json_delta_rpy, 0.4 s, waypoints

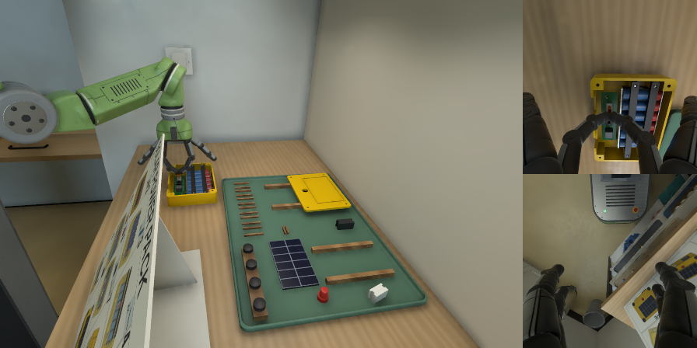R 377 -92 962, 0 0 -100, 0 100 0, 126, tips 18 -74 147, 18 74 147, -18 74 147, -18 -74 147. L 100 508 846, 0 0 -100, 62 78 0, 126, tips 18 102 129, 18 -104 128, -18 -7 145, -18 6 145. Base. Camera 726 86 1237, -53 69 -49, 78 63 5

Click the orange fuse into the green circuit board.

{"right": {"position": {"x": 0.1, "y": 0.8, "z": 0.1}}, "left": {"position": {"x": 0.5, "y": -1.2, "z": -5.3}, "rotation": {"roll": -0.1, "pitch": 0.2, "yaw": 0.0}, "thumb": {"thumb_x": 0.0, "thumb_y": -0.4, "thumb_z": 0.4}, "index": {"index_x": 0.0, "index_y": 0.0, "index_z": 0.1}, "middle": {"middle_x": 0.0, "middle_y": 10.3, "middle_z": -3.8}, "ring": {"ring_x": 0.0, "ring_y": -10.1, "ring_z": -2.8}}, "base": {"forward": -0.3, "left": -0.2, "turn_left": 0.0}}
